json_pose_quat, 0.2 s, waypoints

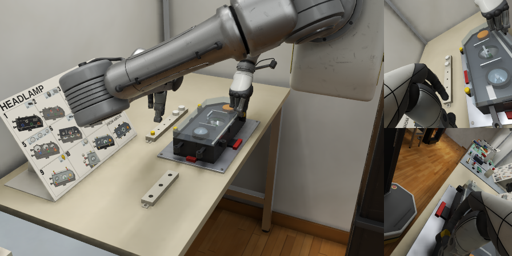R 357 -320 74, 0 1 -100, -1 100 1, 1, tips 18 38 121, 19 63 123, 7 49 67, -11 47 60. L 533 -59 143, 0 0 -100, -36 93 0, 14, tips 16 -30 122, 18 -72 123, 7 -47 80, -11 -43 71. Base. Camera -32 906 694, 38 -80 -47, -90 -43 -1
{"right": {"position": [0.357, -0.320, 0.074], "rotation": [0.001, -0.004, 1.000, 0.004], "gripper": 0.001, "thumb": [0.018, 0.038, 0.121], "index": [0.019, 0.063, 0.123], "middle": [0.007, 0.049, 0.067], "ring": [-0.011, 0.047, 0.060]}, "left": {"position": [0.533, -0.059, 0.143], "rotation": [0.001, 0.184, -0.983, 0.001], "gripper": 0.014, "thumb": [0.016, -0.030, 0.122], "index": [0.018, -0.072, 0.123], "middle": [0.007, -0.047, 0.080], "ring": [-0.011, -0.043, 0.071]}, "base": [0.000, 0.000, 0.000]}

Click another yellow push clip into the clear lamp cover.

{"right": {"position": [0.357, -0.320, 0.076], "rotation": [0.000, -0.007, 1.000, 0.002], "gripper": 0.000, "thumb": [0.018, 0.045, 0.119], "index": [0.020, 0.056, 0.120]}, "left": {"position": [0.534, -0.059, 0.143]}}
